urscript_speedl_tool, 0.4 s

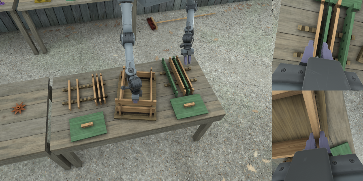R -1 1172 727, 0 100 0, -5 0 -100, 14. L 445 1209 1136, 11 86 -49, -98 0 -22, 24. Base. Camera 1390, 0 82 57, 100 0 0

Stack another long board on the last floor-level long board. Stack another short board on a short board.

speedl(in_tool([-0.003, -0.001, 0.051, 0.00, 0.00, 0.00]), a=5) # right
rq_move(255) # right
speedl(in_tool([0.000, 0.000, 0.000, 0.00, 0.00, 0.00]), a=5) # left
rq_move(191) # left
set_base([0.000, 0.000, 0.000])
